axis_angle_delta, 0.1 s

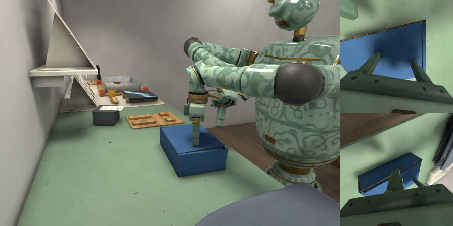R 394 -12 114, 34 41 -84, -7 91 41, 0. L 508 38 97, 0 2 -100, 43 90 2, 85. Base. Camera 783 661 391, -26 -92 -30, -96 27 2

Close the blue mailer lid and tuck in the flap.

right position: 0.0 0.0 0.0
left position: 0.0 0.0 -1.1; rotation: 0.91 -0.20 -0.36 0.3; gripper: 8.5
base: 0.0 0.0 0.0
